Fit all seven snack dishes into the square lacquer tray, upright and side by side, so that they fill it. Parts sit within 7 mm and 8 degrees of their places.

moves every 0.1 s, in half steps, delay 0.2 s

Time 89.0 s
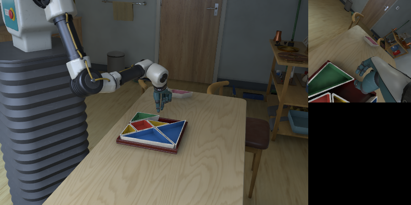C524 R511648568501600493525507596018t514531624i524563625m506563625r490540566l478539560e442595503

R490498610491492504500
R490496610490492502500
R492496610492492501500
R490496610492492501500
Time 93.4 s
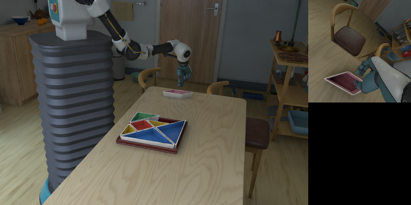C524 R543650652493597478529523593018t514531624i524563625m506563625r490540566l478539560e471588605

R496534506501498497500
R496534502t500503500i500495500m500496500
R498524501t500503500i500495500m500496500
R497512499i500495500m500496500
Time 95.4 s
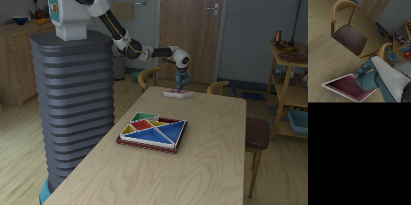C524 R542659654494598479528522593000t514538624i523551625m505552624r490541558l479540553e472587607

R499444483r500501499l500501499
R499434466
R500436448
R497452432t503521491m500492496r499501499
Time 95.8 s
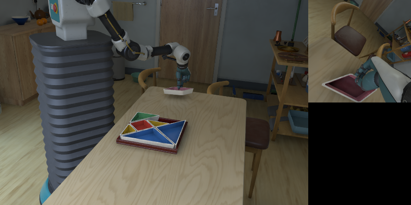C524 R543652652494598479528522593000t514538624i523551625m505552624r490542557l478541552e471588605

R496472424499500503500
R493488421
R491496417
R487496417
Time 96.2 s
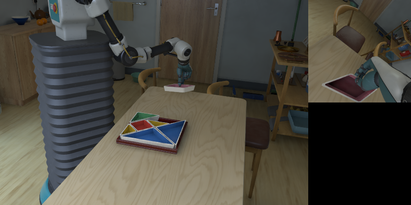C524 R542644638494598479528522593000t514539624i523551625m505552624r490543556l478541551e469593596

R484496416
R483496414498498501500
R482496410
R478496407
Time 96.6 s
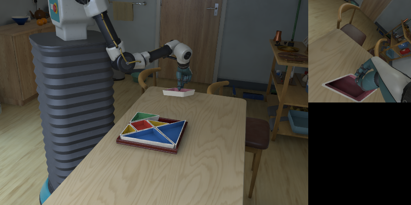C524 R540644624493597479528522593000t514539624i523551625m505552624r490543556l478541551e466597581

R475496409
R474496407
R471496406
R469496405
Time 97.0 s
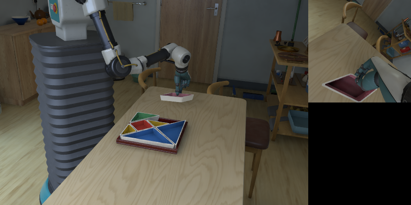C524 R536644606493597478527523593000t514539624i523551625m505552624r490543556l478541551e463597561

R465496402
R465496400
R462498399
R462500405
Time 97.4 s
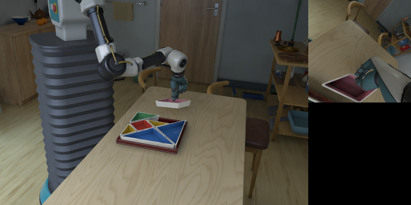C524 R529644584494597478527523593000t514539624i523551625m505552624r490543556l478541551e460589536

R464506415
R473510435498498501500
R483510459t502520491
R492506482
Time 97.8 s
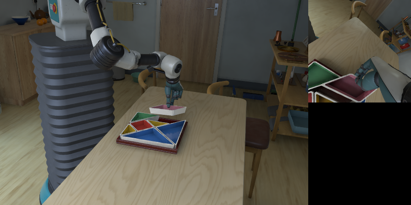C524 R522645566493597478527523594000t514539624i523551625m505552624r490543556l478541551e460568511

hold
hold
hold
hold
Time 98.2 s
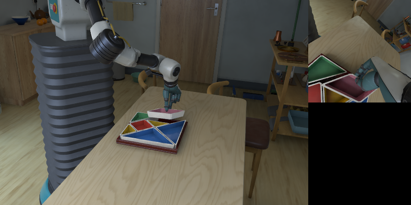C524 R521646562493597477526523594000t514539623i523551625m505552624r490543556l478541551e461561507

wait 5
R502496504
hold
R500498504
hold
hold
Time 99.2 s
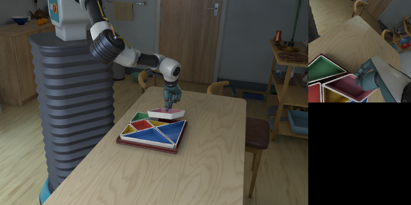C524 R521646562493597477526524594000t514539623i523551625m505552624r490543556l478541551e461562507

hold
R501498502504504500500
R503500501507508501500
R504506500507508501500
R503512501
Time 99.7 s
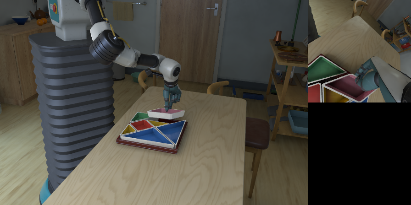C524 R521647562493597478527523594000t514539623i523551625m505552624r490543556l478541551e460562507

R501520502
R499524503500502500500
R500524504
R499524503
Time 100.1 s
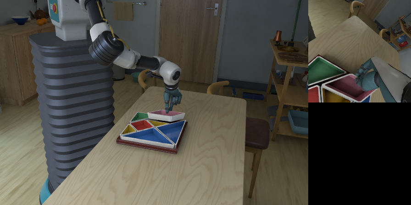C524 R521650562492598482530520593000t514539623i523551625m505552624r490543556l478541551e459564508

R499522503
R498518501
R499512503t501520492m500493497
R501504502502500499500
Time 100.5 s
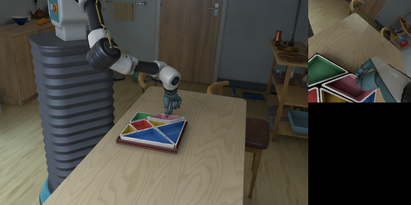C524 R521655562492598482531519593000t514539623i523551625m505552624r490543556l478541551e456571512

R498500501509500496500
R497498499519500494500t501515494i499492496m500494497
R497500497527500491500t500505498i500497499m500498499
R498498496527500491500t500499500i500501500m500501500
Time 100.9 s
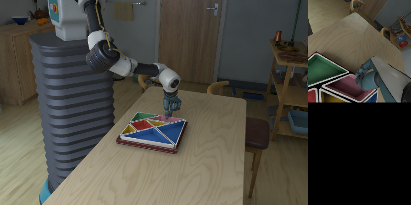C524 R521657562493599485531517594000t514539623i523551625m506553625r490543556l478541551e455572512

R500498496517500495500t500497500i499503500m500503500
Rt500495500i500505500m499505500
Rt500491500i500512500m500510500r500500503l500499502
R500496504t501495501i500510500m500507500r500499504l501498506
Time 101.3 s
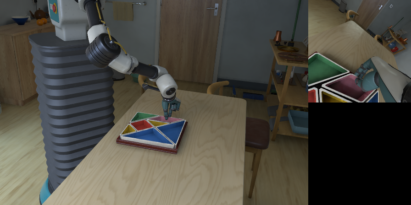C524 R521657562498600501531500595002t514537624i524553626m506554625r490543556l478541551e457565508

Ri500506500r500498507
Rm501501500l500500502
Rr500501503l500500502
R499494503r500500502
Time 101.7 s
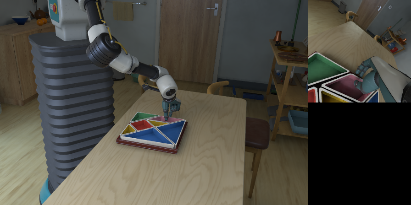C524 R521657562498600501531500595018t514530624i523563625m506562625r490542560l478540555e457565508

R499490503r500500502l501499503
R501472508t500488500i500511500m500512500r500499502
R503448518t500478500i500522500m500522500
R508424540m500520500
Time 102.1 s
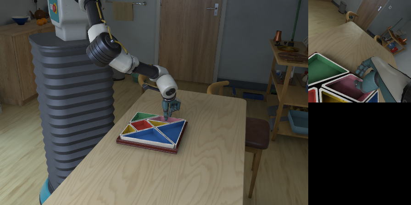C524 R521657562498600501531500595018t515530624i524563625m507563625r490541565l478539558e458564507

R512410569
R515406587
R515410593
R513430577
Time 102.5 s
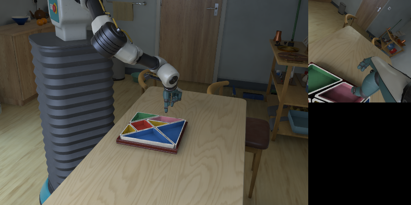C524 R522644568498600501531500595060t515510625i524584625m507584625r490540566l479539559e464554504

R508458551
R504480524
hold
hold
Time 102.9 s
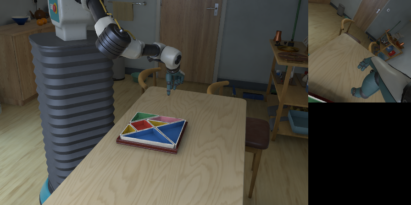C524 R525630583498600501531500595062t515508624i524585625m507585625r490540566l479539559e466557506

hold
hold
hold
hold
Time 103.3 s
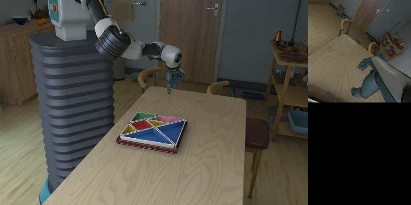C524 R525630584498600501531500595062t515508624i524585625m507585625r490540566l479539559e466558507

hold
hold
hold
hold
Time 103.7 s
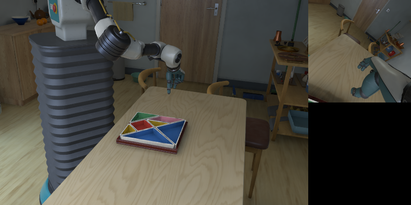C524 R525630584498600501531500595062t515508624i524585625m507585625r490540566l479539559e466558507

hold
hold
hold
hold
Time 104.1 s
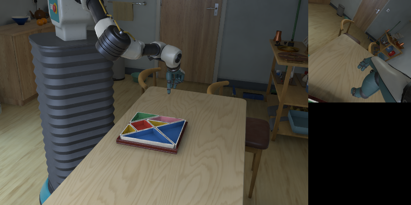C524 R525630584498600501531500595062t515508624i524585625m507585625r490540566l479539559e466558507

done
